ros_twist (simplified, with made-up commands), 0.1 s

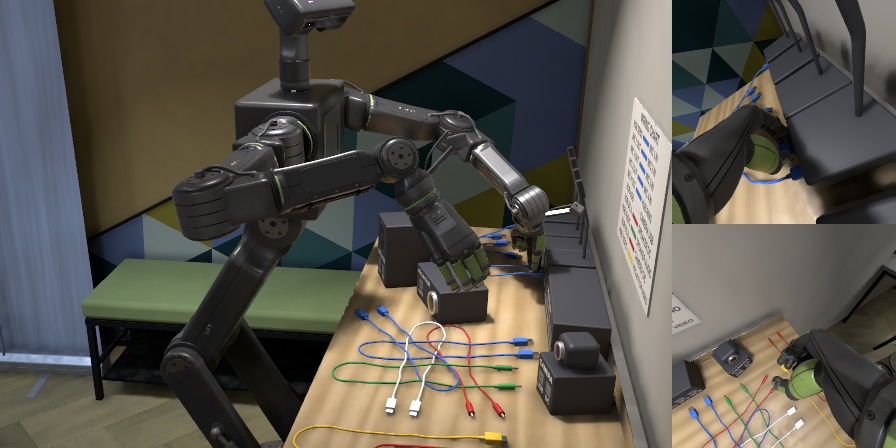R 417 -393 290, 29 46 -84, 60 -77 -22, 19, tips 15 30 125, 21 64 125, 4 64 125, -12 65 122, -27 67 109. L 550 227 49, 10 3 -99, 5 -100 -3, 9, tips 14 -35 124, 23 -59 125, 6 -59 125, -10 -43 56, -22 -42 51. Base. Camera 442 -1562 794, -20 92 -35, 98 21 0

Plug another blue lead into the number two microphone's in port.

right_twist: {linear: {x: 0.000, y: 0.000, z: 0.000}, angular: {x: 0.00, y: 0.00, z: 0.00}}
right_gripper: {position: 0.020}
right_thumb: {thumb_x: 0.000, thumb_y: 0.000, thumb_z: 0.000}
right_index: {index_x: 0.000, index_y: 0.000, index_z: 0.000}
right_middle: {middle_x: 0.000, middle_y: 0.000, middle_z: 0.000}
right_ring: {ring_x: 0.000, ring_y: 0.000, ring_z: 0.000}
right_little: {little_x: 0.000, little_y: 0.000, little_z: 0.000}
left_twist: {linear: {x: 0.021, y: 0.000, z: 0.010}, angular: {x: 0.24, y: 0.03, z: 0.44}}
left_gripper: {position: 0.000}
left_thumb: {thumb_x: 0.000, thumb_y: 0.000, thumb_z: 0.000}
left_index: {index_x: 0.000, index_y: 0.000, index_z: 0.000}
left_middle: {middle_x: 0.000, middle_y: 0.000, middle_z: 0.000}
left_ring: {ring_x: 0.000, ring_y: 0.000, ring_z: 0.000}
left_little: {little_x: 0.000, little_y: 0.000, little_z: 0.000}
cmd_vel: {linear: {x: 0.000, y: 0.000}, angular: {z: 0.00}}
